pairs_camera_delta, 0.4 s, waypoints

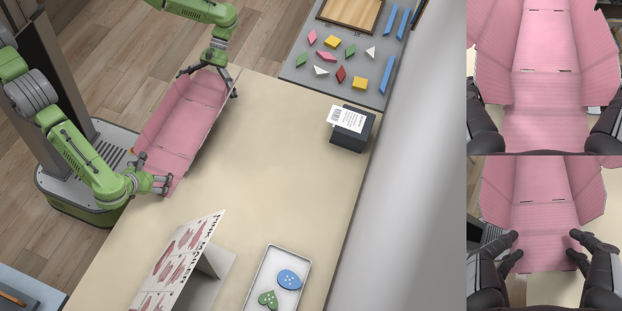R -243 60 1314, 26 -11 96, 91 36 -20, 82, tips 18 -49 146, 18 49 147, -18 46 147, -18 -45 146. L -96 -228 1503, -29 93 25, -92 -33 19, 126, tips 19 102 127, 18 -101 130, -18 -102 129, -18 100 130. Base. Camera 1179, 2 -53 -85

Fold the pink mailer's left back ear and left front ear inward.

R: position x=-4 y=+4 z=+14 rotation rx=+0.4 ry=-0.3 rz=+0.0 grip=+1 thumb thumb_x=+0 thumb_y=+0 thumb_z=+0 index index_x=+0 index_y=+0 index_z=+0 middle middle_x=+0 middle_y=-4 middle_z=+1 ring ring_x=+0 ring_y=+6 ring_z=+1 | L: position x=-9 y=+5 z=-13 rotation rx=-2.7 ry=-1.6 rz=+0.1 thumb thumb_x=-1 thumb_y=-1 thumb_z=+0 index index_x=+0 index_y=-1 index_z=-1 middle middle_x=+0 middle_y=+0 middle_z=+0 ring ring_x=+0 ring_y=+2 ring_z=-2 | base forward=+0 left=+0 turn_left=+0.0
